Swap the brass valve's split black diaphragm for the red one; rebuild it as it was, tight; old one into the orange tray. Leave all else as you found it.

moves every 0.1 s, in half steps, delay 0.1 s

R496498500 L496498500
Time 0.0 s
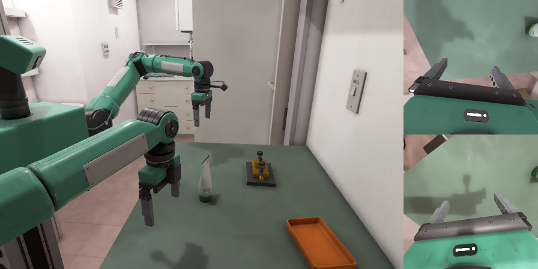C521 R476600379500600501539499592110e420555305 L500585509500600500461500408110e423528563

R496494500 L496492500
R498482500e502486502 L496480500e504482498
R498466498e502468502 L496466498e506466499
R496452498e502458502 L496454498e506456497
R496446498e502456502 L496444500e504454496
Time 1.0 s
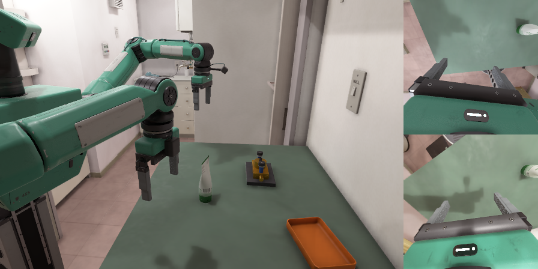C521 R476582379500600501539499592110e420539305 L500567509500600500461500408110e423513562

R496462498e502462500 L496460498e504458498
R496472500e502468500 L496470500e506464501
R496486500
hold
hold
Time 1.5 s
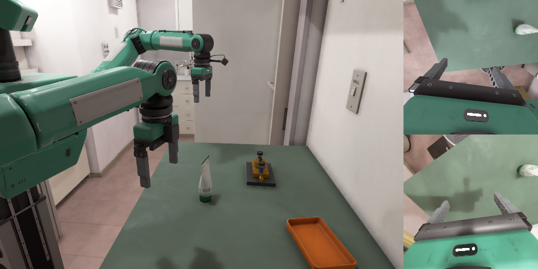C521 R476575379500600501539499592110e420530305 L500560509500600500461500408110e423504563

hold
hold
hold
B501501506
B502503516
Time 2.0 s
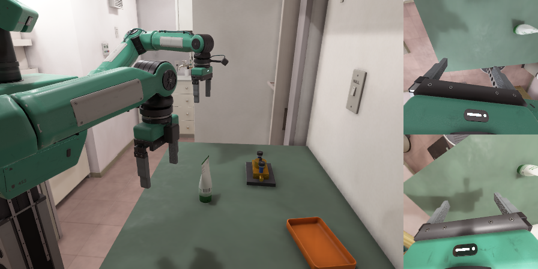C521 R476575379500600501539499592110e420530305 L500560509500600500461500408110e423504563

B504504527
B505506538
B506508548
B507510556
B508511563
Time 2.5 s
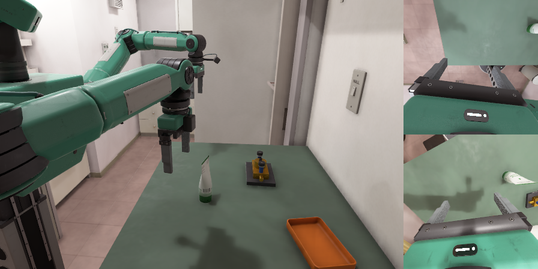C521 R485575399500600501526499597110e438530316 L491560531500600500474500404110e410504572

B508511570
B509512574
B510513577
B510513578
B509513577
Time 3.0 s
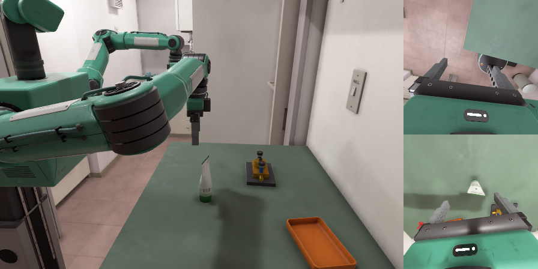C521 R496575446499600501496499600110e478530355 L462560574500600500504500400110e369504588

B509513574
B509512571
B508511565
B507509557
L499496494 B506508549
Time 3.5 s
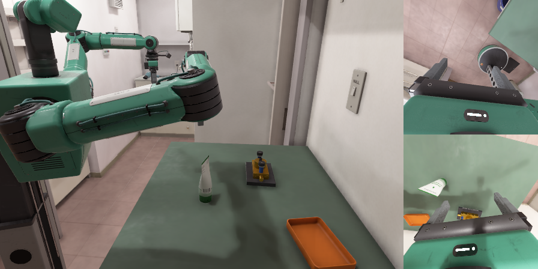C521 R493575487499600500470499595110e499530394 L427560601500600500530500404110e334504592

B505506539
B504505528
B502503517
B501501507
hold
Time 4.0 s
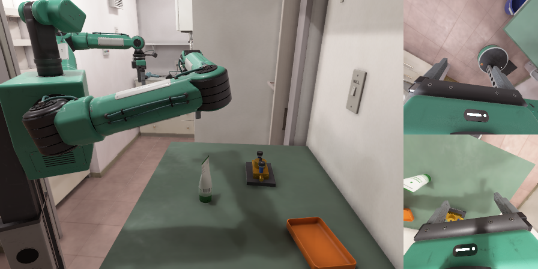C521 R490575501499600500461499592110e504530409 L413560609500600500538500408110e322503591

hold
hold
hold
R498498498500502500500
R509502495500516498500
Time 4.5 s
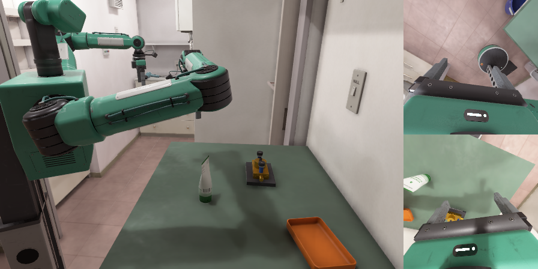C521 R490575501499600500462499592110e504530409 L414560609500600500538500408110e322504591

R521506490500530498500
R542514484500538498500
R560520480500538500500
R577526476500538500500
R587530475500538500500
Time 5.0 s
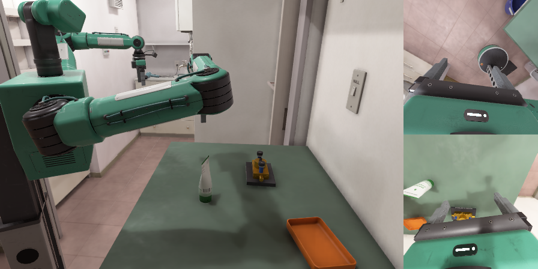C521 R503580497500600500494500600110e505533404 L414560609500600500538500408110e322503591

R591532473500538500500
R593532474500536498500
R594534472500536498500
R592532471502538498500
R591532473502538498500
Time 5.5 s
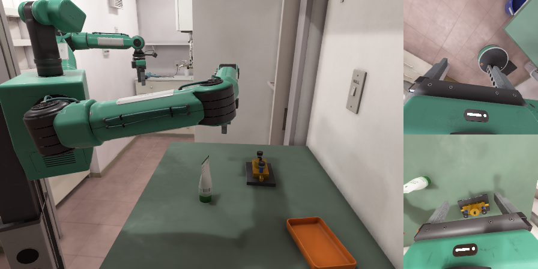C521 R529590491500600500530500595110e507539400 L414560609500600500538500408110e322504591

R591532473500536500500
R591530475500536498500
R585530477500538498500
R571524479500538498500
R554518484500538498500
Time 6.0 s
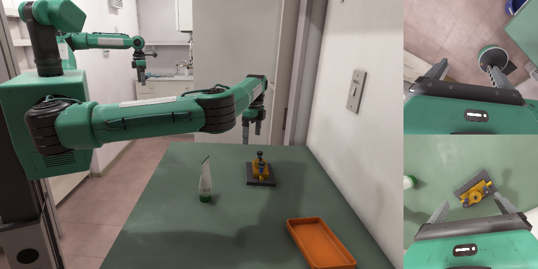C521 R553598484500600500561500579110e507544403 L414560609500600500538500408110e322504591

R534510487500536498500
R519504492500536498500e499500514
R511502495500538498500e497496510
R504500496500536500500
R500500496500520500500
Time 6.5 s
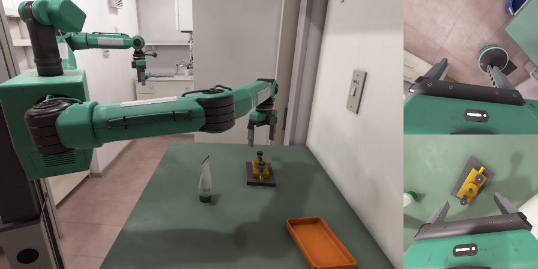C521 R559601483500600499583500555110e507544405 L414560609500600500538500408110e321504591

hold
hold
R496498498502500500500
hold
R498498496500500500500
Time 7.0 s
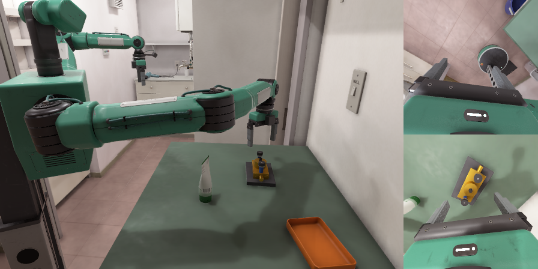C521 R559601483500600500586500550110e507544405 L414560609500600500538500408110e322504591

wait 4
R496496496
R497496494
hold
hold
hold
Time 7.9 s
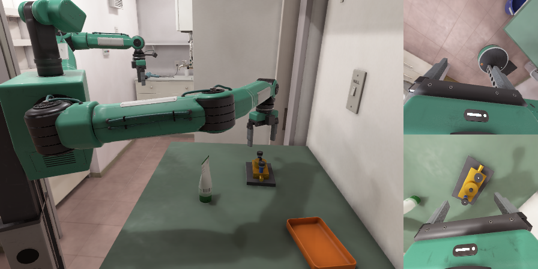C521 R559600483500600500586500550110e507544405 L414560609500600500538500408110e322504591

R498498502500516500460
R499500508500532500460
R502508520500538500460
R505518531500538500460
R504534535500538498465
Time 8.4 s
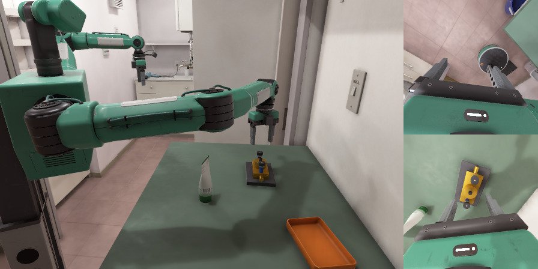C521 R560602486500600500596501529069e507544408 L414560609500600500538500408110e322504591

R505544533500538498500
R504538523502536498500
R501524512502542498500
R500510502500566500500
R498502498500592500500
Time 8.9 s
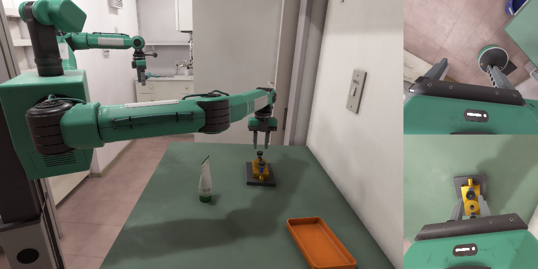C521 R561611493500600499598500481035e505550418 L414560609500600500538500408110e322504591

R498498498500604498500
R496498498500606498500
R496498498500606498500
R498498496500604500500
R498498496502606500500
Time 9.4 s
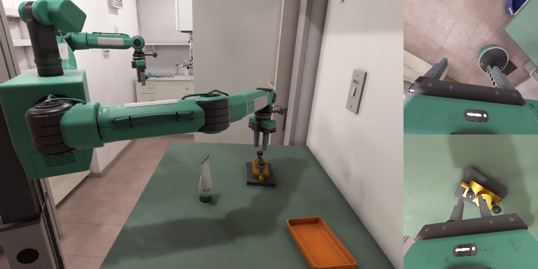C521 R561611493500600499538500408035e505549419 L414560609500600500538500408110e322504591

R498498496500608498500
R498498496500606498500
R498498498500606500500
R498498496500606500500e497492512
R498498496500606500500
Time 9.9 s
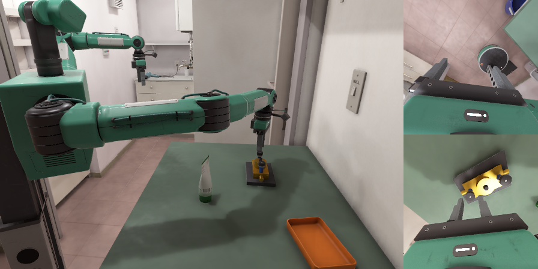C521 R561611493499600500451500413035e505549418 L414560609500600500538500408110e322504591

R498496498500606498500
R498498498500600498500
R496498496500568500500
R496498496500532500500
hold
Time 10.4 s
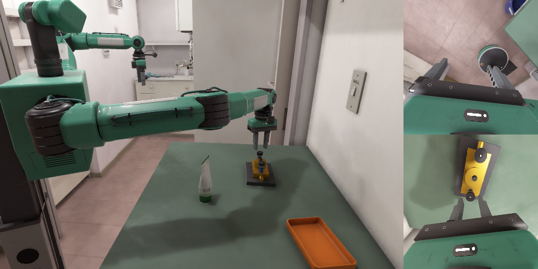C521 R561611493500600500403500476035e505547418 L414560609500600500538500408110e322504591

hold
hold
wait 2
R500510498500504500500
R500522498500508500500
R498526498502508500500
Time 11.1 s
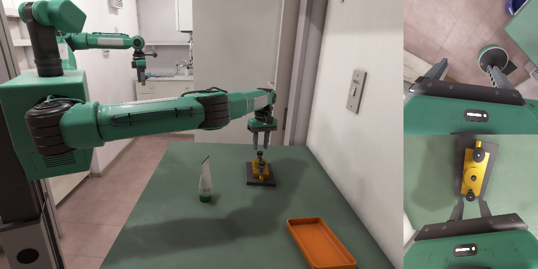C521 R561612493500600500402500479035e505547419 L414560609500600500538500408110e322504591

R498520498502506500500
R498512496500508500500
R498508498500508500500
hold
hold
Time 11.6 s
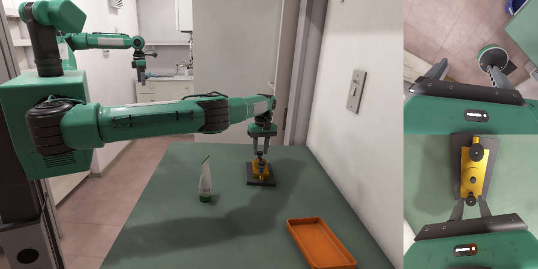C521 R561617494500600500401500487035e505550419 L414560609500600500538500408110e322504591

R498498496500500500465
hold
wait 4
R498500496
R498504496
R498506496
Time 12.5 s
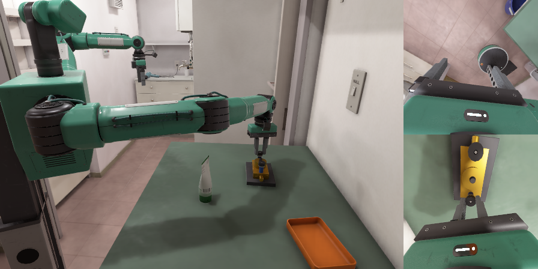C521 R561618494499600500401499487024e505550420 L414560609500600500538500408110e322504591

R498506496500496498500
R498508496500478498500
R498508496500456500500
R498508496500444500500
R498508496500446500500
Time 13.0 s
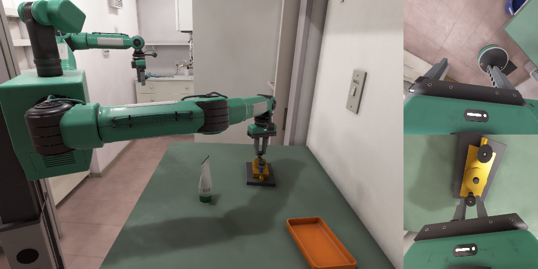C521 R561618494500600500408500461023e505551419 L413560609500600500538500408110e322504591

R498508496500468500500
R498508496500488500500
hold
hold
hold
R498508496500456500500
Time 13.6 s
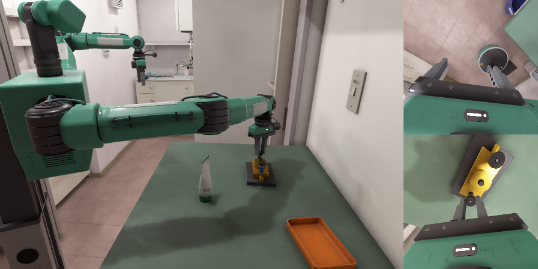C521 R561618494500600500415500448023e505551419 L413560609500600500538500408110e322504591

R498506496500410500500
R498508496500394500500
R498508496498394500500
R498508496498392502500
R498508496500392502500
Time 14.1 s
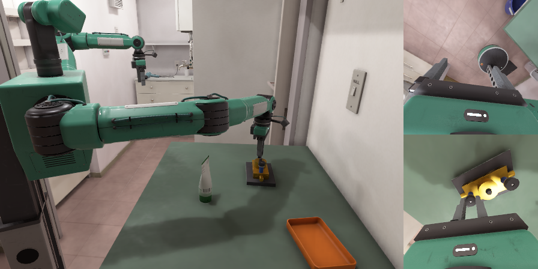C521 R561618494500600500480500402023e505552419 L413560609500600500538500408110e322504591

R498506496498392502500
R498506496498392502500
R498508496498392502500
R498508496498392500500
R498508496498392500500
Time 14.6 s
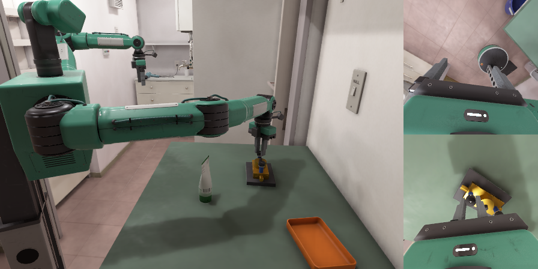C521 R561618494500600500565500424023e505553419 L414560609500600500538500408110e322504591

R498508496498394500500
R498506496498394500500
R498506496498392500500
R498506496498392500500
R498506496498392500500
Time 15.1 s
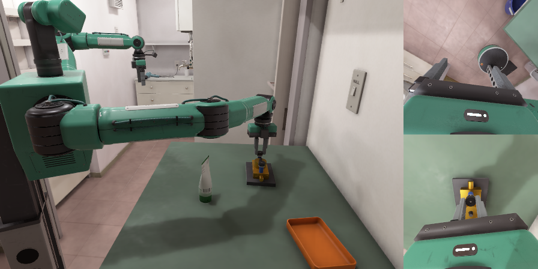C521 R561617494500600500599500514023e505553419 L414560609500600500538500408110e322504591

R498504496500392500500
R498504496500392500500
R498504496500394500500
R498502496500392500500
R498502496500392500500
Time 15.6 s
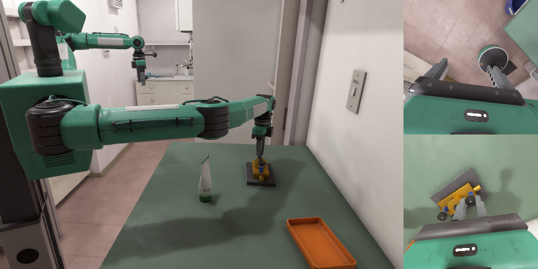C521 R561617494500600500532499595023e505554418 L414560609500600500538500408110e322504591

R498500496498394500500
R498500496498394500500
R498498496498398502500
R498498496498432502500
R498498496498468500510
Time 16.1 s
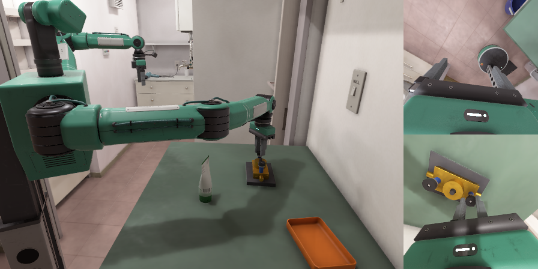C521 R561617494500600501441499581023e505555418 L414560609500600500538500408110e322504591

R498498496500490500508
R498498496500498500500
hold
R498496498498508500500
R498496498500546500500
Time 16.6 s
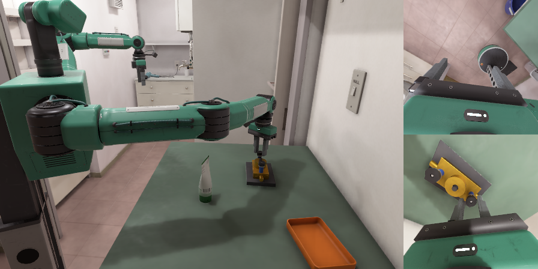C521 R561617493500600501435499576031e505555418 L414560609500600500538500408110e322504591

R498498498500586498500
R498500496500604498500e499494508
R496498496500606498500
R496496496500606500500
R498498498502608500500
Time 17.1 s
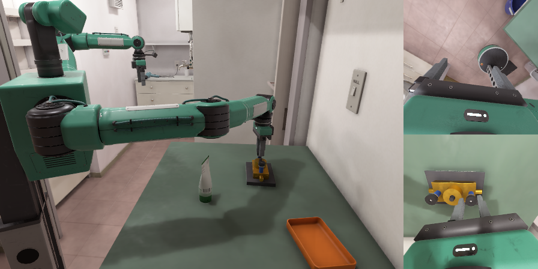C521 R561617493500600500513500599031e505553419 L414560609500600500538500408110e322504590

R498500498502608498500
R498500496500608498500
R498498496500608500500
R498498498500608500500
R498498498500608498500
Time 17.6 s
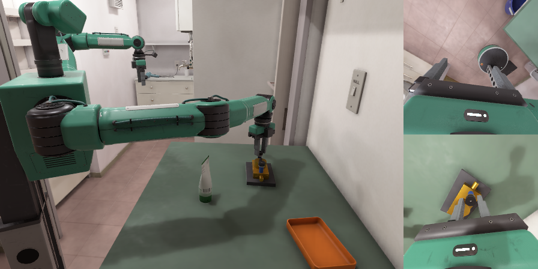C521 R561617493500600500592500540031e505553419 L414560609500600500538500408110e322504590

R498498496500608498500
R498498496502608500500
R496498496502608500500
R498498496500608498500
R498498498500608498500
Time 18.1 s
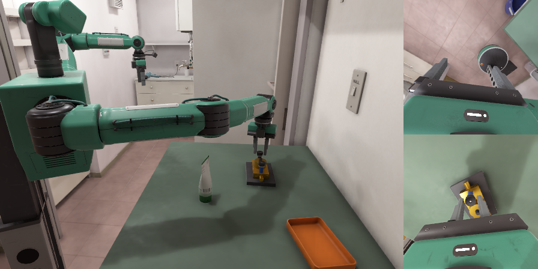C521 R561617493499600500588500452031e505553419 L414560609500600500538500408110e322504590

R498498498500606500500
R498498498500606500500
R498498498500608498500
R498496496500608498500
R498496496500606500500
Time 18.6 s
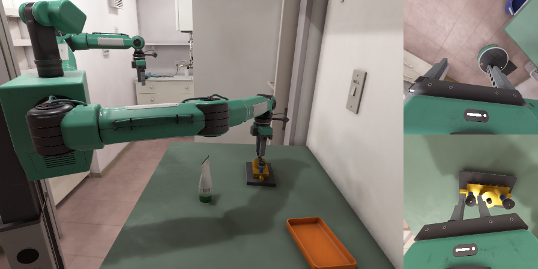C521 R561617494500600500495500400031e505552419 L414560609500600500538500408110e322504590

R496498496500608500500
R496500496500608500500
R498498496500606498500e497494506
R498498498500608498500
R498498498500608500500
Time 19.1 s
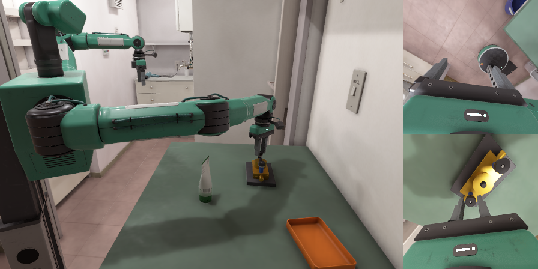C521 R561617493500600500418500443031e505551419 L414560609500600500538500408110e322504591

R498500498500608500500
R498498496500600500500
R498498496502562500500
R498498496502522500500
hold
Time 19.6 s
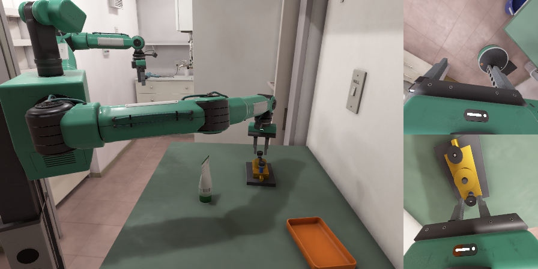C521 R561617494500600500404500527031e505550419 L414560609500600500538500408110e322504591

R496498498500500500468
hold
hold
hold
hold
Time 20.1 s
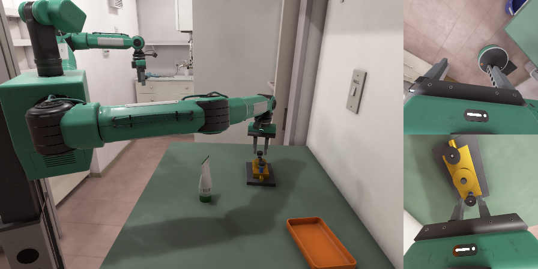C521 R561617494500600500404499529031e505550419 L414560609500600500538500408110e322504591

hold
hold
hold
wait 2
R498498496500454500500
R498498496500410500500
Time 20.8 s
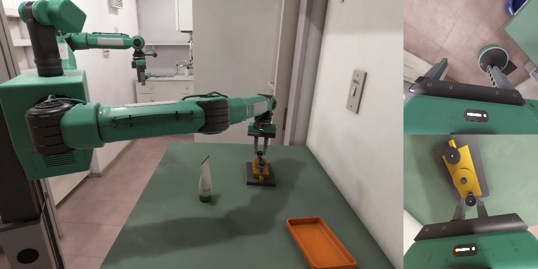C521 R561617494500600500403499524024e505550419 L414560609500600500538500408110e322504591

R498498496500396500500
R498498496500394500500
R498498496500392500500
R498498496500392500500
R498498496500394500500
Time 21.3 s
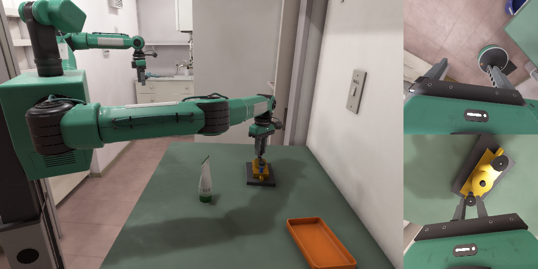C521 R561617494500600500427500432024e505551419 L414560609500600500538500408110e322504591

R498498496500394500500
R498498496500392502500
R498498496500394502500
R498498496498394500500
R498498496498394500500
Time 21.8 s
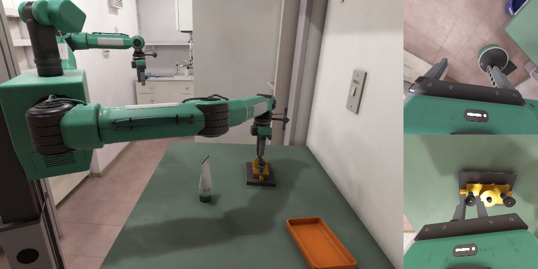C521 R561617494500600500528500404024e505552419 L414560609500600500538500408110e322504591

R498498496498392500500
R498498496498392500500
R498498496498394500500
R498498496498394500500
R498498496498394500500
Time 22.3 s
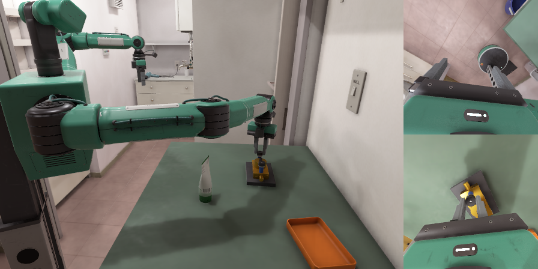C521 R561617494500600501593500463024e505553419 L414560609500600500538500408110e322504591

R498498496498394500500
R498498496498394500500
R498498496498394500500
R498498496498394500500
R498498496500392500500
